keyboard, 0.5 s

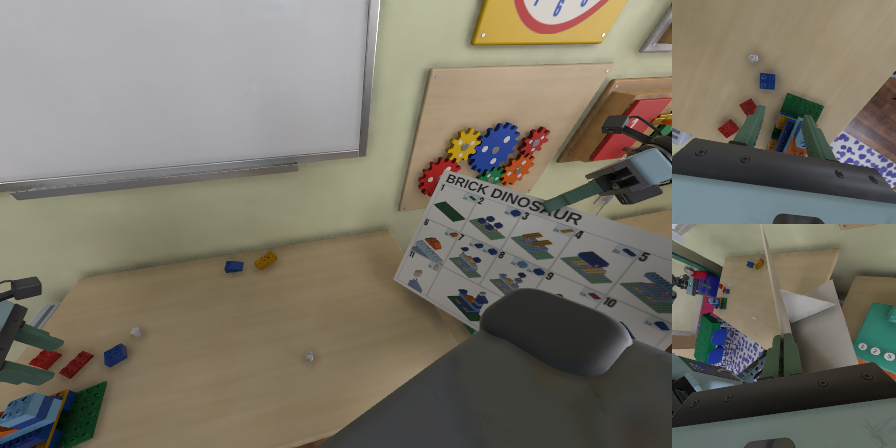R 400 243 339, -72 68 10, 56 50 66, 3. L -504 433 143, 13 99 6, 53 -1 -84, 51. Base. Camera 562, 0 65 76, 100 0 0

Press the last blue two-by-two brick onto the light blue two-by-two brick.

R> x3 L> d4 f68 w46 k4 q6 j5
